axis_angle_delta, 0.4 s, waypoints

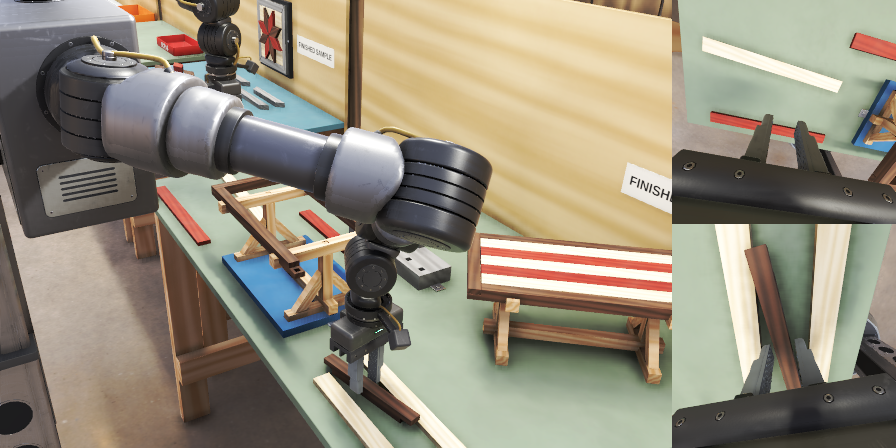R 377 -343 27, 0 0 -100, -98 -21 0, 28. L 441 389 203, -1 0 -100, 1 -100 0, 28. Base. Camera -66 -1016 714, 44 77 -46, 87 -49 1

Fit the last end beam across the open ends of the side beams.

right position: 0.0 0.0 -1.0; rotation: -0.92 0.37 0.13 0.4
left position: 0.0 0.0 0.0; rotation: -0.42 -0.33 0.85 0.5
base: 0.0 0.0 0.0
